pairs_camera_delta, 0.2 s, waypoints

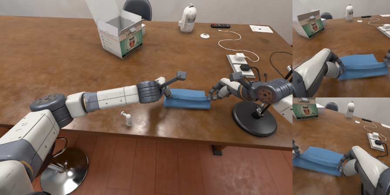R 275 -3 576, -41 51 75, 20 -76 62, 0, tips 16 38 123, 16 54 124, 7 45 64, -10 42 57, -21 41 52. L 102 -12 583, 52 47 72, 16 77 -62, 0, tips 16 -40 123, 16 -55 124, 7 -44 65, -10 -42 58, -22 -41 52. Camera 514, 0 -61 -79

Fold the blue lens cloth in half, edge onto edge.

R: position x=+1 y=-8 z=+28 rotation rx=-0.4 ry=+1.8 rz=-1.4 thumb thumb_x=-1 thumb_y=+3 thumb_z=-1 index index_x=+0 index_y=-3 index_z=-1 middle middle_x=+0 middle_y=+0 middle_z=+0 ring ring_x=+0 ring_y=+0 ring_z=+0 little little_x=+0 little_y=+0 little_z=+0 | L: position x=+1 y=-9 z=+28 thumb thumb_x=+0 thumb_y=-4 thumb_z=-2 index index_x=+1 index_y=+5 index_z=-1 middle middle_x=+0 middle_y=-1 middle_z=+0 ring ring_x=+0 ring_y=+0 ring_z=-1 little little_x=+0 little_y=+0 little_z=+0
